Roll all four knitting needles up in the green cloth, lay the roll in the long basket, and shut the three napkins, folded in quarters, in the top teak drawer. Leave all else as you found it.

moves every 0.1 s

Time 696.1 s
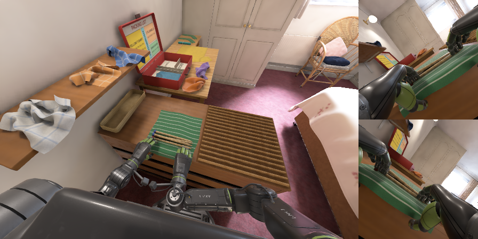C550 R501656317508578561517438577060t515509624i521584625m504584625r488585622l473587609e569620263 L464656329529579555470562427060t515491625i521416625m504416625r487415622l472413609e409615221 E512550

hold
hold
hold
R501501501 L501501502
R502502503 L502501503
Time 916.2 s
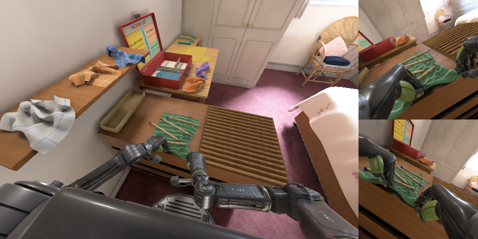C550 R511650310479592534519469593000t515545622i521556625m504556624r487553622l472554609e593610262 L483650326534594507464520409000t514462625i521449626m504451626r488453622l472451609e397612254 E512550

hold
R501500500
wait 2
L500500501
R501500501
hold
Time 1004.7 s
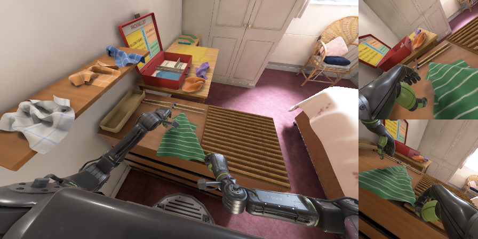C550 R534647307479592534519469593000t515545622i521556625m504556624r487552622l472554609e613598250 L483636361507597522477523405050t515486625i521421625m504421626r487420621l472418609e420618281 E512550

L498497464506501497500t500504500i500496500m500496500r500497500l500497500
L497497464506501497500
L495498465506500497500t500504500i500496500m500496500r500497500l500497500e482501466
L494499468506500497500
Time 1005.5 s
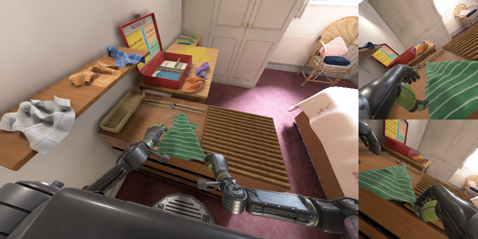C550 R534647307479592534519469593000t515545622i521556625m504556624r487552622l472554609e613598250 L478636335516591539478542412060t515491625i521416625m504416626r487416621l472414609e405618249 E512550

L489508471508504496500
L490509472508505496500
L490510473508505496500
L490510476507505497500
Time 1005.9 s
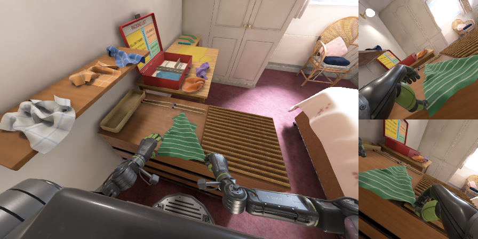C550 R534647307479592534519469593000t515545622i521556625m504556624r487552622l472554609e614598250 L473640322526583549475555420060t515491625i521416625m504416626r487416621l472414609e400611229 E512550

L492510478507505497500
L494508483506504497500
L495506487504503498500
L497503493
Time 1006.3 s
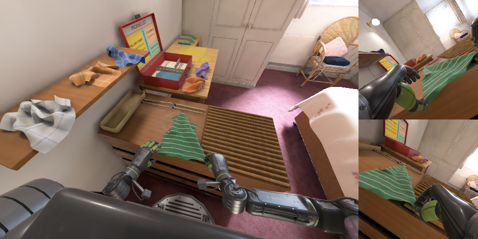C550 R534647307479591534519469593000t515545622i521556625m504556624r487552622l472554609e613598250 L471643315531578554472562426060t515491625i521416625m504416626r487416621l472414609e404607213 E512550

hold
hold
L500500501
L500501501
L501505501
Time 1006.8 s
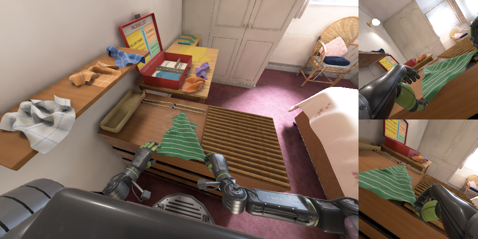C550 R534647307479592534519469593000t515545622i521556625m504556624r487552622l472554609e613598250 L471643315531578554472562426060t515491625i521416625m504416626r487416621l472414609e405607212 E512550

L502510502
L502515503
L501517504
L502518505
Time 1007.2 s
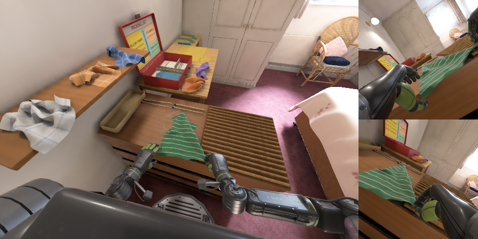C550 R534647307479592534519469593000t515545622i521556625m504556624r487552622l472554609e613598250 L471649316531578554472562426060t515491625i521416625m504416626r487416621l472414609e409610211 E512550

L502517505
L502514506
L502510507
L503507509
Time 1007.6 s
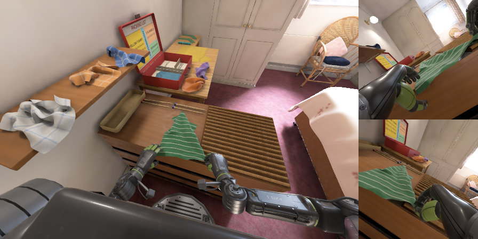C550 R534647307479592534519469593000t515545622i521556625m504556624r487552622l472554609e613598250 L472655319531578554472562426060t515491625i521416625m504416626r487416621l472414609e414613213 E512550

L503503512
L504502514
L505502516
L504501514
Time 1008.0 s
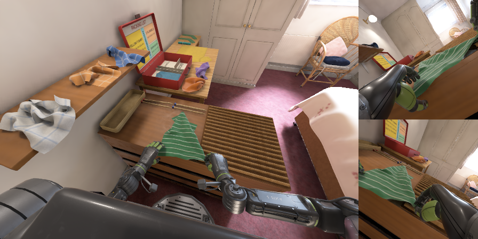C550 R534647307479592534519469593000t515545622i521556625m504556624r487552622l472554609e613598250 L474657323531578554472562426060t515491625i521416625m504416626r487416621l472414609e413616219 E512550

L503500509r500502500l500502500
L502499504t500495500i500503500m500502500
L500498501t500496500i500505500m500505500r500504500l500504500
L499497499t500496500
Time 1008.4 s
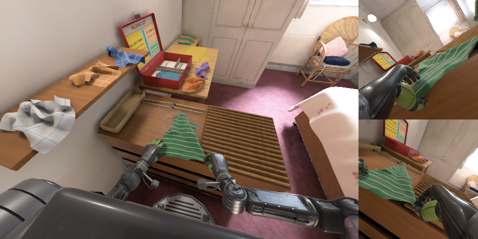C550 R534647307479592534519469593000t515545622i521556625m504556624r487552622l472554609e613598250 L475657327531578554472562426054t515488625i521419625m504418626r487418621l472417609e413617222 E512550

L499496498i500501500m500501500r500504500l500504500
L499495498t500490499i500505500m500502500
L500495498t500496500m500505500r500505500l500504500
L499496498t500497500
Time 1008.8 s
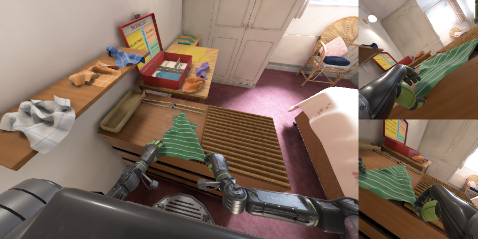C550 R534647307479592534519469593000t515545622i521556625m504556624r487552622l472554609e613598250 L474655326531578554472562426043t515481624i521424626m504422626r487423621l472421609e411616221 E512550

L499497498t500497500i500502500m500502500r500506500l500506500
L499497498t500496500i500504500m500505500r500504500l500504500
L499497497t500495499m500502499r500505500l500505500
L499497497t500496500i500505500m500505500
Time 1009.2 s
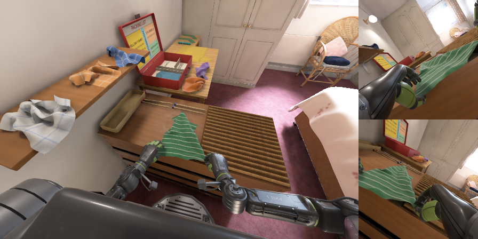C550 R534647307479592534519469593000t515545622i521556625m504556624r487552622l472554609e613598250 L474654324531578554472562426035t515478624i521428626m504427625r487429621l472427609e411615220 E512550

L499497497t500497500i500502500m500501500r500504500l501504500
L499497497t500491499i500505499m500503500r500504500l501504500
L499498497t500496500i500506500m500505500r500504500l500505500
L499499498t500497500r500504500l500505500
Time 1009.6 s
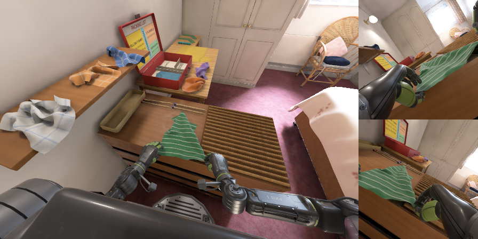C550 R534647307479592534519469593000t515545622i521556625m504556624r487552622l472554609e613598250 L474653323531578554472562426025t515471624i521432625m504430625r487433621l473431609e410614219 E512550

Lt500498500i500504500m500506500r500504500l500505500
L500499501t500497500i500505500m500505500r500504500l500504500
L501499503t500497500i500505500m500505500r500504500l500505500
L501499504t500497500i500505500m500505500r500504500l500504500e495500506
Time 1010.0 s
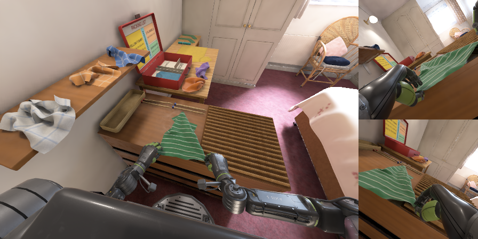C550 R534647307479592534519469593000t515545622i521556625m504556624r487552622l472554609e613598250 L473652323531578554472562426014t515468624i521440626m504438625r487439621l472438609e410614219 E512550

L501500503t500497500i500504500m500505500r500504500
Lt499497500m500504500
Lt499497500
Lt500497499i500503499m500502499r500506500l500506500
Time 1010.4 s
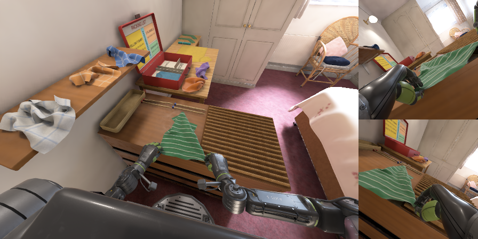C550 R534647307479592534519469593000t515545622i521556625m504556624r487552622l472554609e613598250 L474653324531578554472562426007t515465624i521443626m504443625r487443621l472441609e409614220 E512550

Lt501491497i499507498m500503499r500507500l500507500
Lt501487495i499508497m500504498
Li500506498
L500499502t501495499i500503499m500501500
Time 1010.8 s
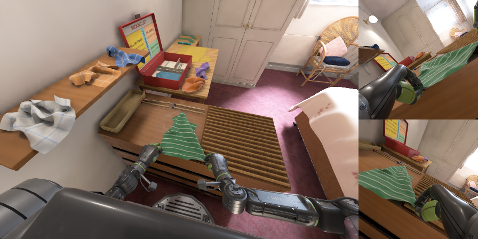C550 R534647307479592534519469593000t515545622i521556625m504556624r487552622l472554609e613598250 L474653324531578554472562426000t515460623i521447624m504447624r487450621l472448609e409614220 E512550

Lt501498500i500502500m500499501
L500500502
Lt500497499i500503499r500501500l500501500
Lm500501500
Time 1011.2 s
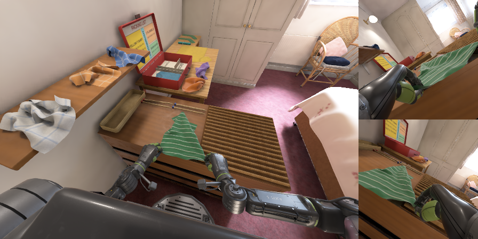C550 R534647307479591535519469593000t515545622i521556625m504556624r487552622l472554609e613598250 L474653324531578554472562426000t515461623i521448625m504446624r487450621l472448609e409614221 E512550

Lt500498499i500502499
Lt500496499
hold
Li499502499
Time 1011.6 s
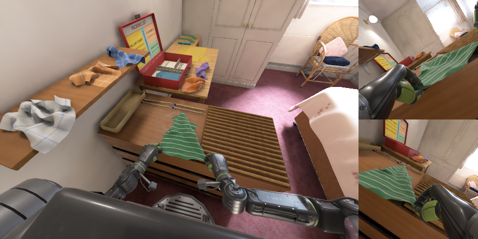C550 R534647307479591535519469593000t515545622i521556625m504556624r487552622l472554609e613598250 L474653324531578554472562426000t515461623i521448625m504447624r487451621l472449609e409614221 E512550

hold
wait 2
L500500502
hold
hold
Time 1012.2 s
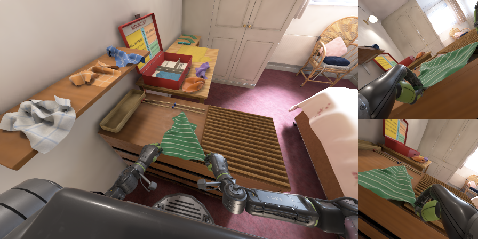C550 R534647307479591535519469593000t515545622i521556625m504556624r487552622l472554609e613598250 L474653324531578554472562426000t515461623i520447625m504447624r487451621l472449609e409614221 E512550

R500496502 L500494504498500501500
R500491503500501499500 L500488506496501501500
R500488504500501498500 L500483507495501501500
R499486504501501498500 L500482506494501502500t501495498i500504499
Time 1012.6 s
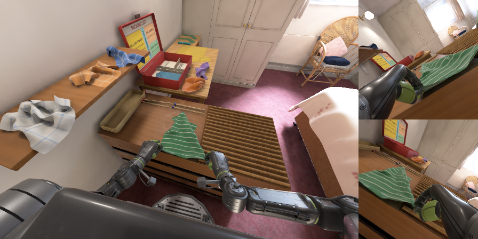C550 R534643308481592535519469593000t515545622i521556625m504556624r487552622l472554609e613598251 L474647326531582549471557423000t515461623i520447625m504447624r487451621l472449609e400612229 E512550

R500484504501501498500 L501479506493501502500t501493498
R500483504 L501477506492501502500t501492498i500505499m500501500
R500483504500501498500 L500477506492501502500t502491497i500506498l500501500
R500484504501501498500e498497511 L500478506493501502500t502490497i500507498m500502500r500501500
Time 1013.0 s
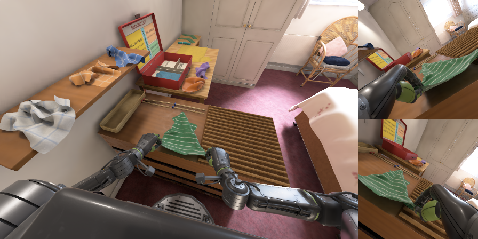C550 R534637309484592536519468593000t515545622i521556625m504556624r487552622l472554609e613597254 L474639328529587540469548418000t514459623i521447625m504448625r487451621l472449609e390606245 E512550

R500485503501501498500e498497510 L500480505493501502500t502490496i499508497m500503499r500502500l500501500
R500486503500501498500 L500482505494501502500t502489496l500501500
R500488503500501499500 L501484504495501501500t502494498i499506498m500501499
R500491502 L500488503496501501500
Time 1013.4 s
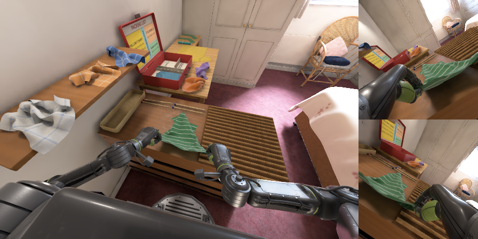C550 R534631311487592537520466592000t515545622i521556625m504556624r487552622l472554609e612596257 L474631330527591530466539414000t514458623i521448626m504448625r487453621l472450609e385600256 E512550

hold
R501498500500500499500
hold
hold
hold
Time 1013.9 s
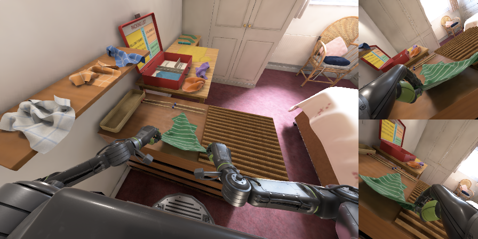C550 R534630311487592537520466592000t515545622i521556625m504556624r487552622l472554609e612596258 L473630330527592529466538414000t514459623i521448626m504448624r487453621l472451609e385599258 E512550

B498500500
B492500500
B482500500
L500497497 B471500501
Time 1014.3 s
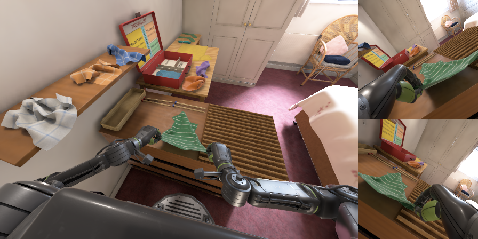C550 R535630309487592536519467592000t515545622i521556625m504556624r487552622l472554609e613596257 L474630327526592529467537413000t514459623i521448626m504448624r487453621l472451609e386599254 E512550

B461500501
B452500501
B446500501
B441500501
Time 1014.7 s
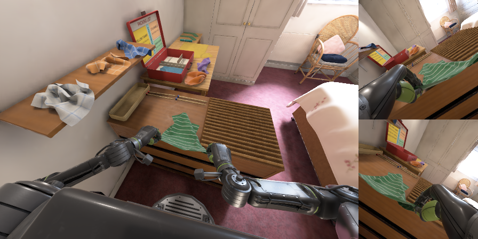C550 R532630302487592536519466592000t515545622i521556625m504556624r487552622l472554609e610596253 L471630321527592530466538414000t514459623i521448626m504448624r487453621l472451609e383599252 E512550

B437500501
B435500501
R500499499 B436500501
B438500501
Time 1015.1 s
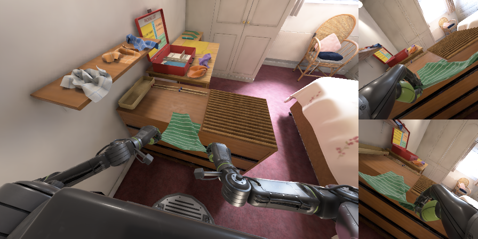C551 R534632305487592537520466592000t515545622i521556625m504556624r487552622l472554609e613598256 L474632324527592530466538414000t514459623i521448626m504448624r487453621l472451609e386601256 E512550

B442500501
B448500501
B456500501
B464500501
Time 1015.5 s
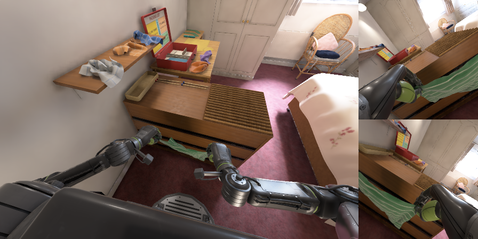C549 R539629309487592537519466592000t515545622i521556625m504556624r487552622l472554609e618595260 L479629328527592530466538414000t514459623i521448626m504448624r487453621l472451609e391598258 E512550

B474500501
B484500500
hold
hold
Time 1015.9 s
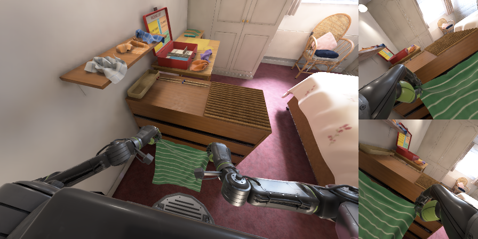C550 R534632311487592537519466592000t515545622i521556625m504556624r487552622l472554609e612598258 L474632329527592530466538414000t514459623i521448626m504448624r487453621l472451609e385601258 E512550

hold
hold
hold
L500499499
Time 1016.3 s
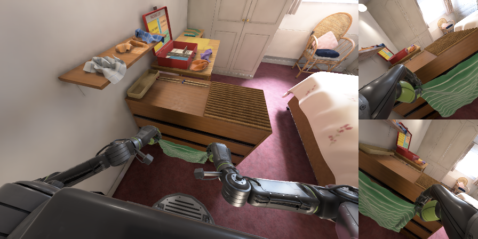C550 R534632310487592537519466592000t515545622i521556625m504556624r487552622l472554609e612598257 L474632328527592530466538414000t514459623i521448626m504448624r487453621l472451609e385601256 E512550

hold
hold
hold
hold
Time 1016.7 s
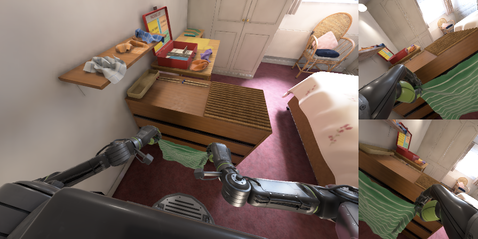C550 R534632310487592536519466592000t515545622i521556625m504556624r487552622l472554609e612598257 L474632328527592530466538414000t514459623i521448626m504448624r487453621l472451609e385601256 E512550

hold
hold
R501500506499500500500 L500500506499500501500
R501501513498500500500 L500501514498500501500
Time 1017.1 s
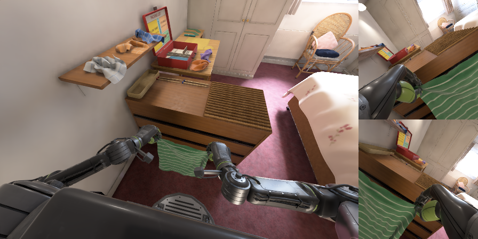C550 R534632312487593536519467592000t515545622i521556625m504556624r487552622l472554609e612597258 L473632330526592529466537413000t514459623i521448626m504448624r487453621l472451609e385601257 E512550

R500502518498500500500 L499502519497500501500
R500502521498501500500 L499502521497500501500
R501503522497501501500 L499502524497500502500
R501502524497500501500e497493513 L499502526496500502500
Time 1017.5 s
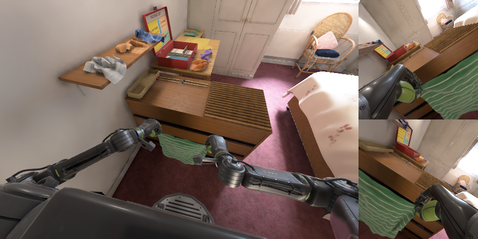C550 R534634320487594532520471594000t515545622i521556625m504556624r487552622l472554609e610596261 L473634340524594524465531412000t514458623i521448626m504448624r487453621l472451609e387601265 E512550

R501502526497500500500e496492514 L499502527496500502500
R501503527496501500500e494494514 L499503527496500502500
R501504526496501501500e494495513 L499502528496500502500t502493498
R501503526497501501500i500491497 L499503528496500502500t502494499
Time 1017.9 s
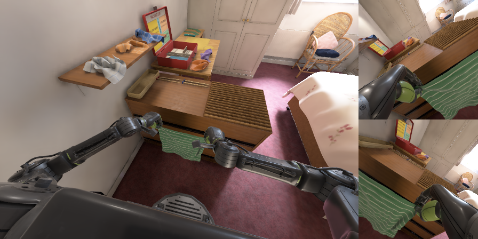C550 R535637329487596526521477595000t515545622i521556625m504556624r487552622l472554609e609595264 L472637348521596518464524410000t514458623i521448626m504448625r487453621l472451609e391602271 E512550

R502502526497501500500 L499502527496500502500t502493498
R501503525497500500500 L499502526497500502500t502494498m500502500
R501503524497500500500 L499503525497500502500t502492497i499508497m500503499
R501503523497501500500 L499503523497500502500t502494498i500507498
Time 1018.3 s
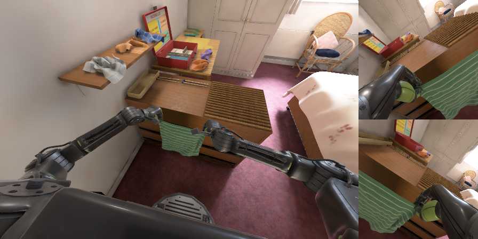C550 R535639340487597521521482596000t515545622i521555625m504556624r487552622l472554609e605594269 L472639359518598512464518409000t514458623i521447626m504448625r487453621l472451609e396602279 E512550

R501504521497501500500 L499504522497500502500t502492497i500508497
R501504521497500500500e492494512 L500504522498499501500t503489496i499509496m501503498
R502504521497500500500 L500504522498499501500t502487495i499510496m501504498
R502504521497501500500 L500504522497500502500t503485494i499511495
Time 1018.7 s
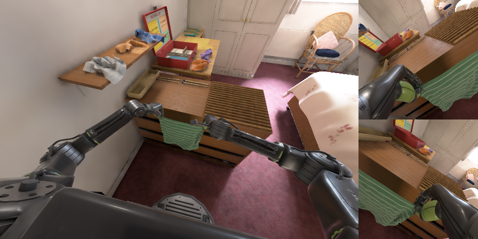C550 R535642348487598516522487597000t515545622i521556625m504556624r487552622l472554609e601592274 L471642368516598508464514408000t514458623i521448626m504448625r487453621l472451609e402602286 E512550

R502505522497501500500 L499505522497500502500t503483493i498512495m500505498
R501506522497500500500 L499505522497500502500i498513495
R501506522497500500500 L500506522498500502500t503483493
R502505521497501500500 L500505521498500502500
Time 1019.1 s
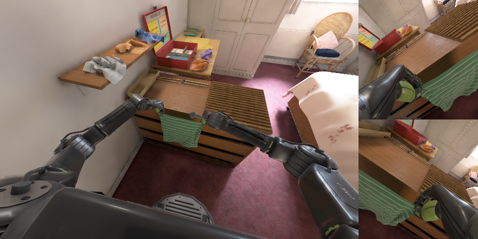C550 R534645359487599511522493597000t515545622i521556625m504556624r487552622l472554609e595591279 L471645379513599503463508407000t515457623i523448626m504449625r487453621l472451609e409601293 E512550

R502505520497501500500 L500506520498500502500
R502506519498501500500e487494512 L500505519498499501500m500505498
R502505518498501500500e487495511 L500505518498499501500
R502504517498500500500 L500505517498500502500
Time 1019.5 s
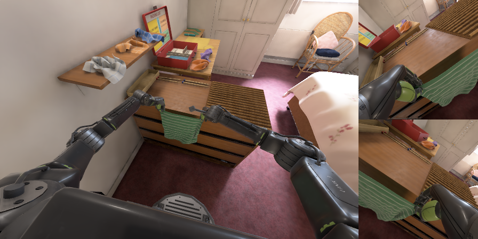C550 R534648367486599506523497597000t515545622i522556625m504556624r487552622l472554609e589589284 L471648387511599499463503407000t515457623i523448626m503450625r487453621l472451609e416600299 E512550

R502504515498500500500 L500504515498500502500t502482493
R502504512498501500500 L500503513
R502503510 L500502510499500501500t502482492
R502502507499500500500 L500501507i497514494m501505497
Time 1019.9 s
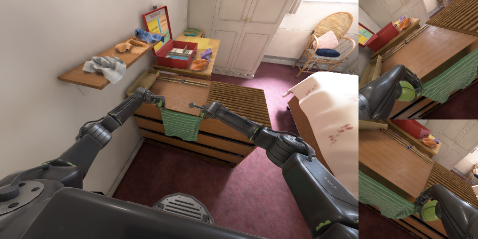C550 R537646375486599504524500597000t515545622i522556625m504556624r487552622l472554609e586585288 L473646395510599496462500407000t515457623i523448626m503449625r487453621l472451609e424594307 E512550

R502500503
L500499500
hold
Lt501484493i496512495m501505498
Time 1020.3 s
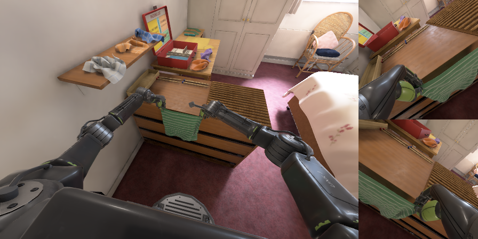C550 R537646375486599503524500597000t515545622i522556625m504556624r487552622l472554609e585584289 L473646396510599496462500407000t516457623i524448626m504449625r487453621l472451609e425593308 E512550

Lt502482492i496513494
hold
hold
Lm500506497
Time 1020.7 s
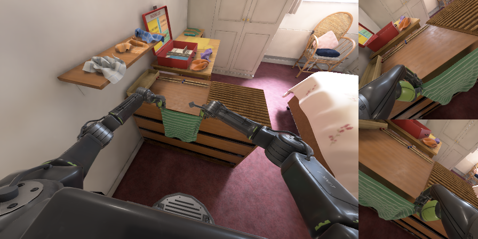C550 R537646375486599503524500597000t515545622i522556625m504556624r487552622l472554609e585585289 L473646396510599496462500407000t516456623i524448626m505449625r487453621l472451609e425593307 E512550

R501499499
hold
hold
hold
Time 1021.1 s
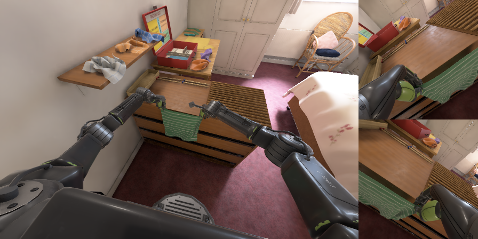C550 R537646375486599503524500597000t515545622i522556625m504556624r487552622l472554609e584585289 L473646396510599496462500407000t516456623i524448626m504449625r487453621l472451609e425593307 E512550

hold
hold
hold
hold
